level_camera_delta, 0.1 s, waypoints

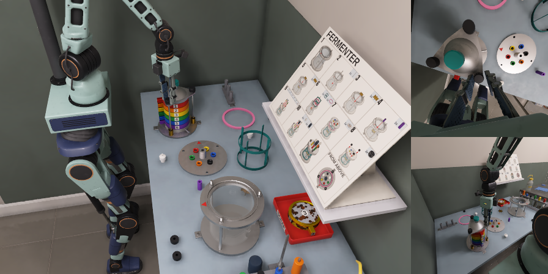R -148 857 1201, 1 100 0, 72 -1 -69, 33. Base. Camera 1065, 0 67 75, 100 0 0

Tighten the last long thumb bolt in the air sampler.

R499500500500479501502 B500500500
